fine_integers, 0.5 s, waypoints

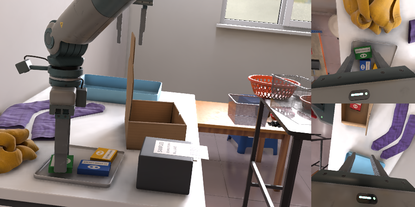R 636 -334 244, 0 0 -100, 98 17 0, 60. L 692 193 30, 1 0 -100, 23 -97 0, 66. Camera 463 955 374, 5 -97 -25, -99 -8 9
63565,-33443,24394,-20193,-24063,-51,5967,69230,19256,2972,31190,3599,99,6640

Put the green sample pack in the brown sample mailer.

63506,-33406,24458,-20189,-24065,-66,5967,60672,19143,9990,31190,3590,105,6512
